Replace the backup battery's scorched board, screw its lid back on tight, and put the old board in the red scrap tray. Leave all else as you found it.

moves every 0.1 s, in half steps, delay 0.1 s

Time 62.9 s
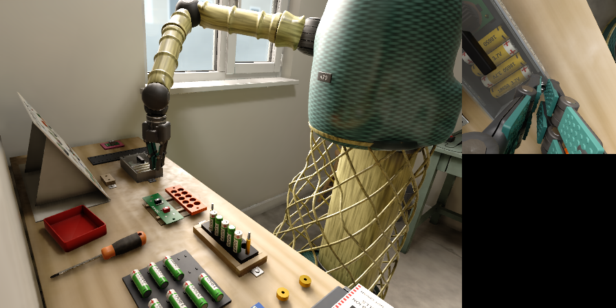C522 R445604482500600500600500491008e458478580

R514498503503398499500e501496503
R514498508503398499500e502496505
R513498509504398502500e502494501
R510498510504400502500e502494501
R508498511503400499500e502496508
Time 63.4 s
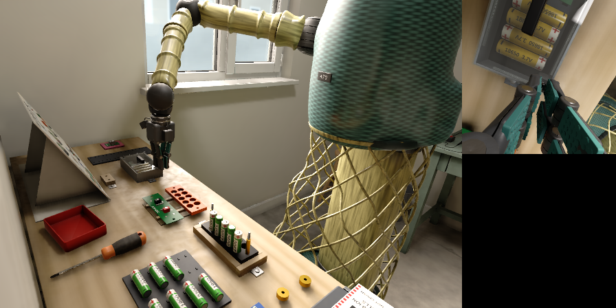C522 R448604483499600500562501578008e458477581

R507496513503402499500e503494511
R504496514504402500500e502496508
R502496513504402500500e503494504
R500494513503402499500e503490506
R496494512503402499500e503494511
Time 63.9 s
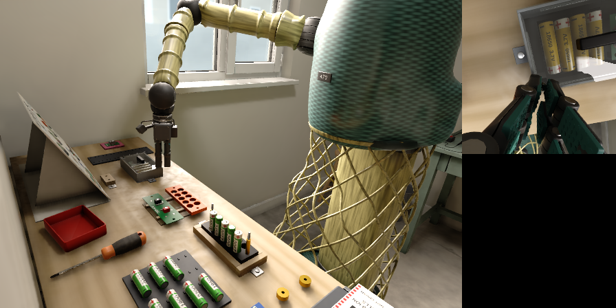C522 R449604486500600500473500596008e459476584

R494498511502404501500e502498508
R494500508502402501500e502496501
R492498507503402499500e501496498
R494498503503422499500e501496503
R497498501500460500500
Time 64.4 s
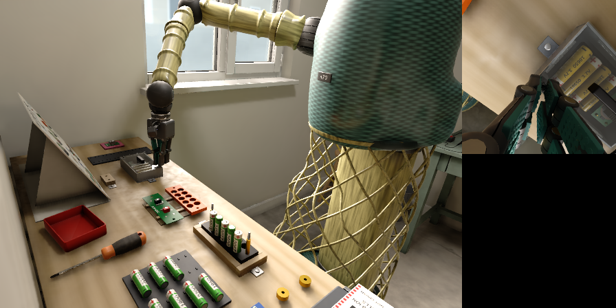C522 R447603489500600500407500538008e460475585

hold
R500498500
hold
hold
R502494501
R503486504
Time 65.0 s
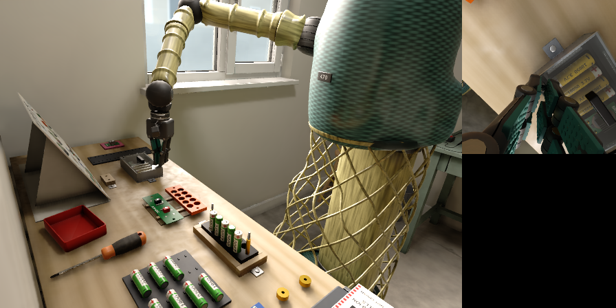C522 R447603489500600500404500528008e460474586

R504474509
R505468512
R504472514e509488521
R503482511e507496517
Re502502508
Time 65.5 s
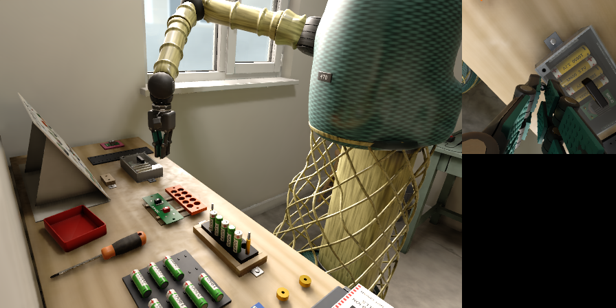C522 R448596492500600500404500528009e462471590

hold
hold
hold
R489498492500506500500
R471498482500512500500
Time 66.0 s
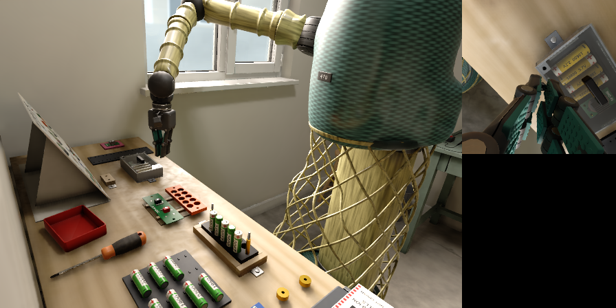C522 R447596492500600500404500529007e462471591

R449500468500522500500
R430500456499530502500e484510453
R418498450499536502500e483512443
R414500450500538500500e483514439
R416498449500538500500e484514440
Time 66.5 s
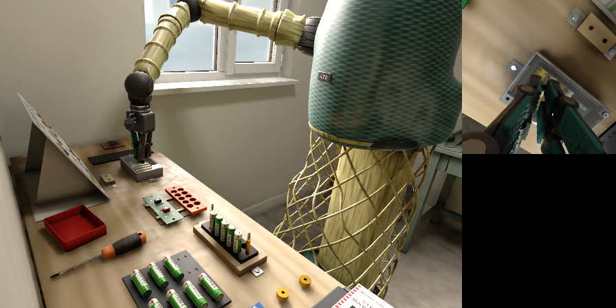C522 R430596481500600500415500553007e459473580

R425500453501534503500e487514443
R444498466500526504500e491510457
R464498479499516502500e495508475
R484498492499508502500e497508489
R496500498e499502497
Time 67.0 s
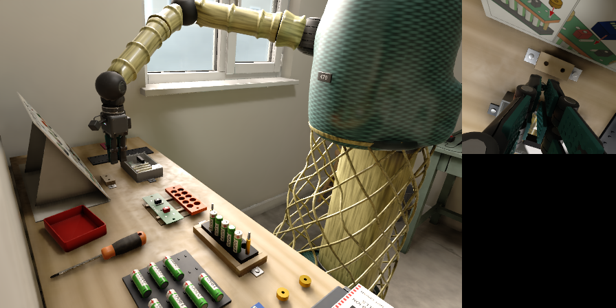C522 R414596471500600500430500572007e456476567

hold
hold
R496512495
R490528493
R487542491
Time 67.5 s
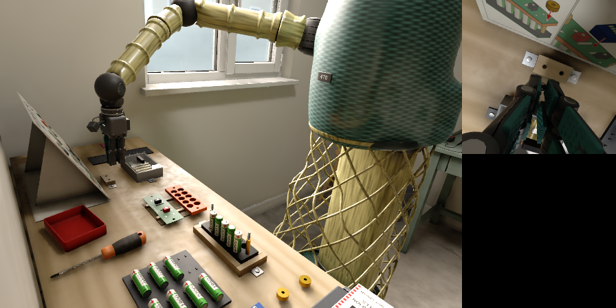C522 R413598471499600500431499572007e456477565

R488548489
R494538494500500500500
R498522499
R500510500
hold
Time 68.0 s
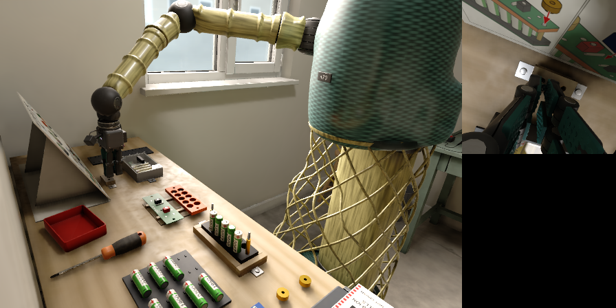C522 R411607469500600500431500572007e454483560

R501498498
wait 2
R500502500e500508504
R500504500
R500506500
R501504498
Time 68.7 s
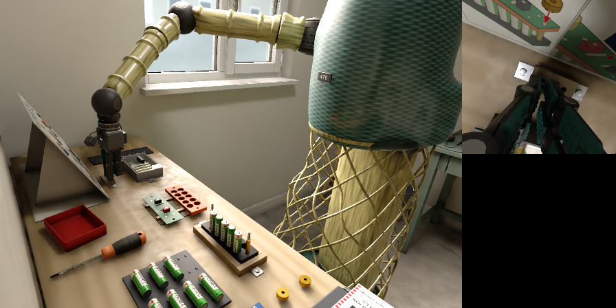C522 R411608469500600500431500572007e454485561

R503504499
hold
R500504500
R500506500
hold
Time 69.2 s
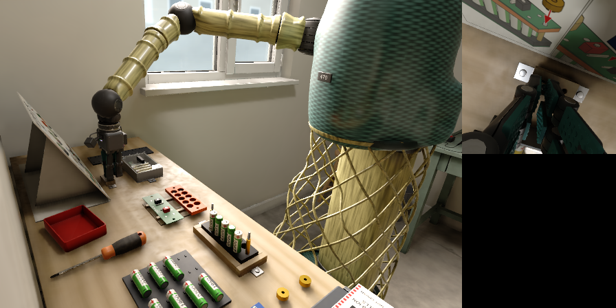C522 R411609469500600500431500572007e454485560

R503504499
hold
R502504501
hold
R500500500
hold
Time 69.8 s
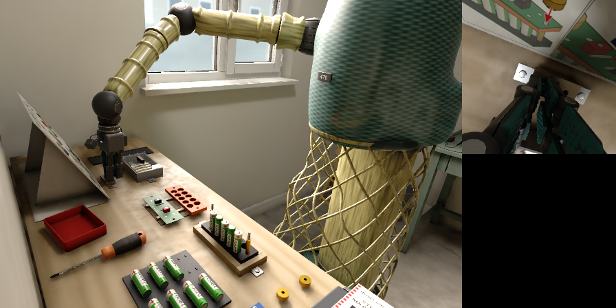C522 R411610469499600500431500572007e454485560

hold
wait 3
R502500501500500500512
hold
hold
hold
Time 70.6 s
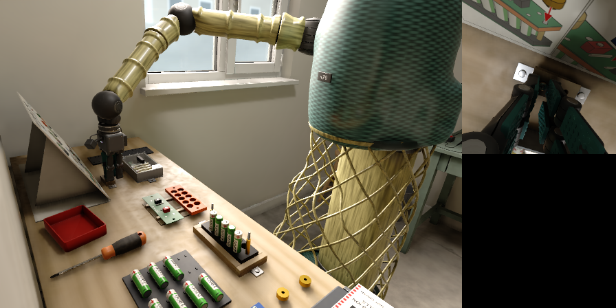C522 R411610469500600500431500572020e454485560

R501498498
R501492498
R501484498500502500500
R500470500500514500500
R500454500500528500500
